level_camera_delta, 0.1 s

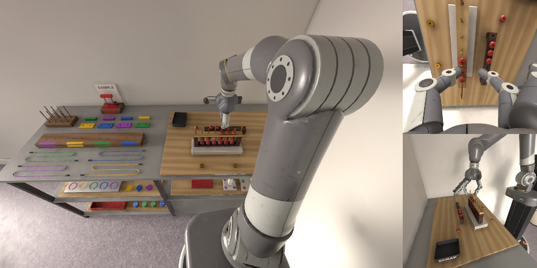R 110 558 570, 0 100 6, -2 -6 100, 37, tips 0 -31 176, 30 124 157, 0 29 178, -30 123 159. Base. Camera 773, 0 76 65, 100 0 0

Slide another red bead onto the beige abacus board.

R496505482499500500501t500500500i500500500m500500500r500502499 B500500500
